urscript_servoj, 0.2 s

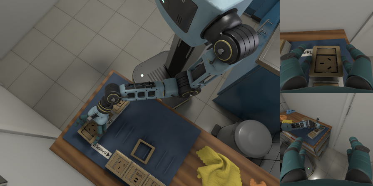R joints -11 43 53 133 -71 94 -121, 359 -300 409, 52 70 -49, 82 -57 5, 112, tips 19 -66 131, 19 66 131, -19 66 131, -19 -66 131. L joints 12 1 -24 84 -36 -57 144, 603 165 71, 77 26 -58, 33 -95 0, 98, tips 19 57 131, 19 -57 131, -19 -48 133, -19 48 133. Torso joints 736. Base. Camera 463 343 987, -15 -23 -96, -86 51 2
servoj([-0.1847, 0.7418, 0.9335, 2.3278, -1.2407, 1.6319, -2.1082]) # right
rq_move(0) # right
set_thumb([0.019, -0.066, 0.131]) # right
set_index([0.019, 0.066, 0.131]) # right
set_middle([-0.019, 0.066, 0.131]) # right
set_ring([-0.019, -0.066, 0.131]) # right
servoj([0.2050, 0.0109, -0.4134, 1.4745, -0.6217, -0.9936, 2.5072]) # left
rq_move(30) # left
set_thumb([0.019, 0.057, 0.131]) # left
set_index([0.019, -0.057, 0.131]) # left
set_middle([-0.019, -0.048, 0.133]) # left
set_ring([-0.019, 0.048, 0.133]) # left
set_torso([0.736])
set_base([0.000, 0.000, 0.0000])

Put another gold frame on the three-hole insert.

servoj([0.2053, 0.0095, -0.4135, 1.4623, -0.6261, -0.9847, 2.5150]) # left
set_thumb([0.019, 0.058, 0.131]) # left
set_middle([-0.019, -0.034, 0.134]) # left
set_ring([-0.019, 0.034, 0.134]) # left
set_base([0.000, 0.000, 0.0001])
